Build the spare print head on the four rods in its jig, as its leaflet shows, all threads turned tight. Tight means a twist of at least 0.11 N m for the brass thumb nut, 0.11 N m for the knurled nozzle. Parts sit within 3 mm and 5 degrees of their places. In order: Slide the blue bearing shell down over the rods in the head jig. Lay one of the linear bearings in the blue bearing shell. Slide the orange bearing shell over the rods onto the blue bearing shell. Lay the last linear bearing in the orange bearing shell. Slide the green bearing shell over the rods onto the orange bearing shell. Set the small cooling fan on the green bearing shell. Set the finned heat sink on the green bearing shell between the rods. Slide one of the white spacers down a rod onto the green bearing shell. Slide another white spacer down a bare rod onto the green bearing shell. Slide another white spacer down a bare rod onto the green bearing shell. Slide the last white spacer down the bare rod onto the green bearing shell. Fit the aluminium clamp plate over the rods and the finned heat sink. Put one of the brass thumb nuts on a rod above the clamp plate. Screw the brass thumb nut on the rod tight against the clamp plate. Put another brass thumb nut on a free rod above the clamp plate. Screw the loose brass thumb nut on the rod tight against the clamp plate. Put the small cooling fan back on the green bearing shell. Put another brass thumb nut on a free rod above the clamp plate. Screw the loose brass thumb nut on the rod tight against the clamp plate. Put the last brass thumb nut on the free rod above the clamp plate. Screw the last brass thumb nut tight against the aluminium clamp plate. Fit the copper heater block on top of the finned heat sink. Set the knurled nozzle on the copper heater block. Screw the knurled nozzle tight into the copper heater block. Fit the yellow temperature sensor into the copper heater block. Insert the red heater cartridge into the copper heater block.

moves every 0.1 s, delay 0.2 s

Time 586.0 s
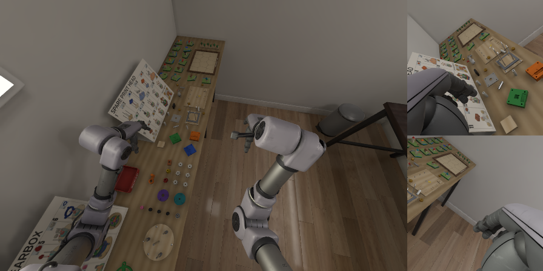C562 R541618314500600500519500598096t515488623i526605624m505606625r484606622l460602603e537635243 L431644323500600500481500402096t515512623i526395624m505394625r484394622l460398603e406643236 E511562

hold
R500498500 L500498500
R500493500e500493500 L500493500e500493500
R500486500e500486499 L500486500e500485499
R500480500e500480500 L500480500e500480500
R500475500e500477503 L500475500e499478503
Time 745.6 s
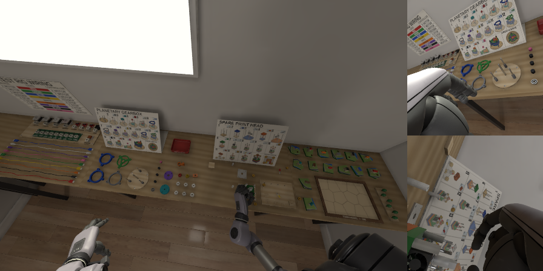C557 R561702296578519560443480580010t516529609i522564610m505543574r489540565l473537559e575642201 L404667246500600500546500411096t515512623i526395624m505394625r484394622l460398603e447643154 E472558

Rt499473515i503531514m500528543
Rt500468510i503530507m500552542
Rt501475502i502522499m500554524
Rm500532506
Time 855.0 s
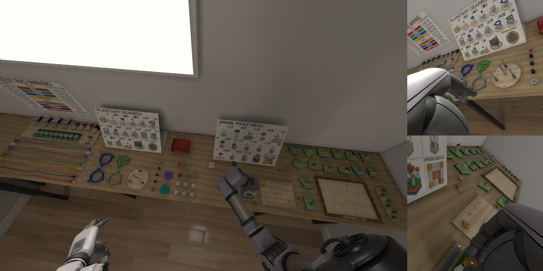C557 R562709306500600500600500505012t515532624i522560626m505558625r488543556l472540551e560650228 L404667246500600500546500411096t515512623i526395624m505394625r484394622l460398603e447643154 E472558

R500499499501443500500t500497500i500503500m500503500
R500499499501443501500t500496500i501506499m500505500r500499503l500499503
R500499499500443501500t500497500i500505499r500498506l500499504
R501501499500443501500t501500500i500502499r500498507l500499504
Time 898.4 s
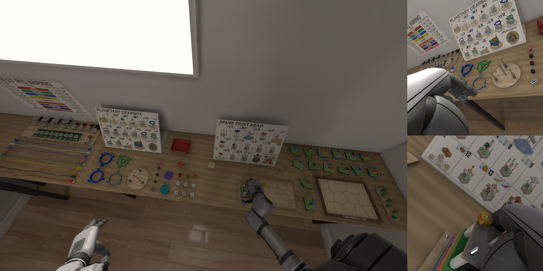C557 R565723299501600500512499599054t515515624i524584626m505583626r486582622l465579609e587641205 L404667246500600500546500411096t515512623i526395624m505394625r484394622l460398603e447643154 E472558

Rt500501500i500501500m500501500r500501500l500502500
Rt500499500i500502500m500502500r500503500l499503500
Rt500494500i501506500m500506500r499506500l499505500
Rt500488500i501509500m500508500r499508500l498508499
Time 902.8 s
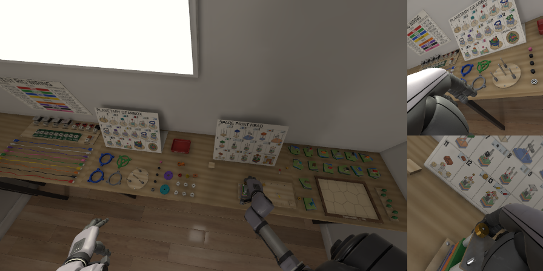C557 R563718300501600500511499599084t515497624i525596626m505596625r485596622l462595607e585641204 L404667246500600500546500411096t515512623i526395624m505394625r484394622l460398603e447643154 E472558

hold
R501501500
R501503500
R500504500
R499504500
R500504500
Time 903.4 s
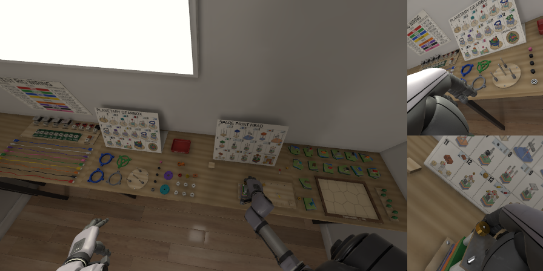C557 R563719300501600500511499599084t515497624i525596626m505596625r485596622l462595607e585641204 L404667246500600500546500411096t515512623i526395624m505394625r484394622l460398603e447643154 E472558

R500504500
R500503501
R500503500
R500503500
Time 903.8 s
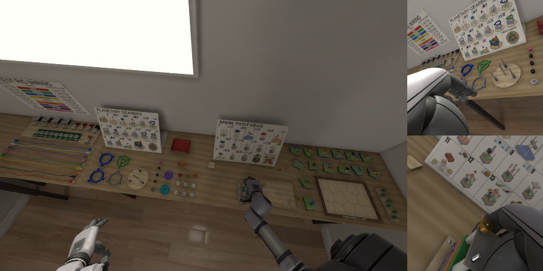C557 R563721300501600500511499599084t515497624i525596626m505596625r485596622l462595607e585641205 L404667246500600500546500411096t515512623i526395624m505394625r484394622l460398603e447643154 E472558

R500502500
hold
hold
Rt500504500i500497500m500496500r500497500l502489503
Rt500506500i500496500m500495500r500495500l503487503
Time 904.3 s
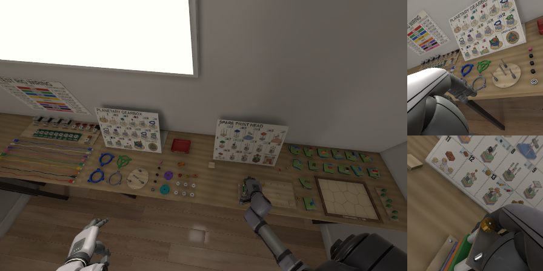C557 R563722300501600500511499599084t515497624i525596626m505596625r485596622l462595607e585641205 L404667246500600500546500411096t515512623i526395624m505394625r484394622l460398603e447643154 E472558

Ri500496500m500495500
Rt500505500i500496500m500495500r500495500l501494500
Rt500505500i500496500m500495500r500495500l501496500
Rt500505500i500496500m500495500r500495500l501496500
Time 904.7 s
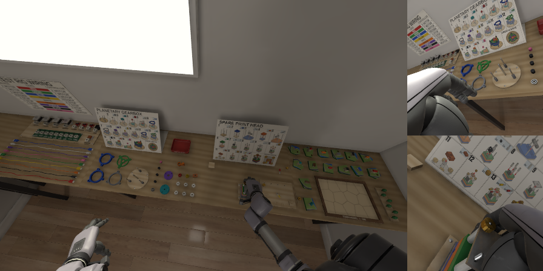C557 R563722300501600500511499599073t515503624i525592626m505591625r485591622l465582610e585641205 L404667246500600500546500411096t515512623i526395624m505394625r484394622l460398603e447643154 E472558

Rt500505500i500496500m500495500r500495500l501495500
Rt499505500i500496500m500495500r500495500
Rt499505500i500501500m500495500r500495500l501496500
Rt500504500m500495500r500495500l501495500
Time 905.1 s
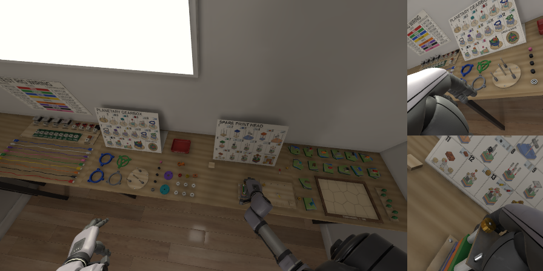C557 R563722300501600500511499599061t515509624i524587626m505584625r486585622l466576609e585641205 L404667246500600500546500411096t515512623i526395624m505394625r484394622l460398603e447643154 E472558

Rt500505500i500497500m500499500l499505500
Rt501518498i499489500m500496499
Rt502531494i499483499m500492499r500496499
Rt503534492i499486499m500490498r500495499
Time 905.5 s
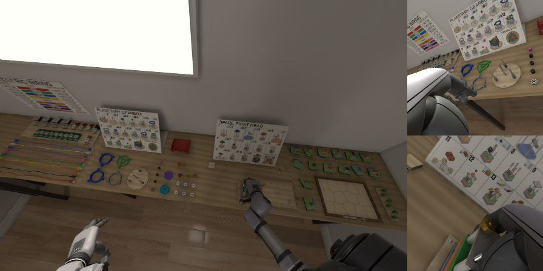C557 R563722300501600500511499599057t515512624i524585626m505582625r486581622l466576610e585641205 L404667246500600500546500411096t515512623i526395624m505394625r484394622l460398603e447643154 E472558

Rt503536491i499485498m500487498l500499500
Rl501497500
hold
Rt503536490m500487497
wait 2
R500498500
R500496500
